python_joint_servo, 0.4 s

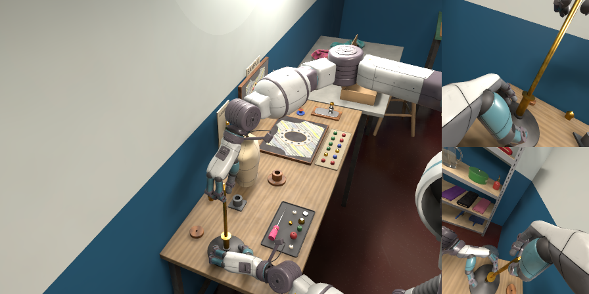R joints 104 13 -93 89 94 -51 -9, 644 248 1082, 1 -2 -100, 12 99 -2, 16, tips 21 40 154, 34 76 155, 9 76 154. L joints 1 19 -4 112 -10 -28 91, 628 257 815, 68 -50 -54, -66 -73 -15, 70, tips 24 -13 153, 30 -102 155, 7 -105 154. Torso joints 530. Base. Camera 127 926 1919, 48 -63 -61, -81 -59 -4
right.servo_j([1.813, 0.226, -1.618, 1.549, 1.636, -0.893, -0.162])
right.gripper.move(0.016)
right.move_thumb(0.021, 0.040, 0.154)
right.move_index(0.034, 0.076, 0.155)
right.move_middle(0.009, 0.076, 0.154)
left.servo_j([0.016, 0.328, -0.070, 1.948, -0.170, -0.486, 1.581])
left.gripper.move(0.070)
left.move_thumb(0.024, -0.013, 0.153)
left.move_index(0.030, -0.102, 0.155)
left.move_middle(0.007, -0.105, 0.154)
torso.move(0.530)
base.move(0.000, 0.000, 0.000)

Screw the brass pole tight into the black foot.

right.servo_j([1.686, 0.114, -1.418, 1.293, 1.893, -1.261, -0.933])
right.gripper.move(0.010)
right.move_thumb(0.021, 0.044, 0.154)
right.move_index(0.034, 0.072, 0.155)
right.move_middle(0.009, 0.073, 0.154)
left.servo_j([0.020, 0.331, -0.074, 1.944, -0.163, -0.493, 1.582])
left.gripper.move(0.069)
left.move_thumb(0.021, -0.013, 0.153)
left.move_index(0.030, -0.103, 0.155)
left.move_middle(0.006, -0.103, 0.154)
torso.move(0.529)
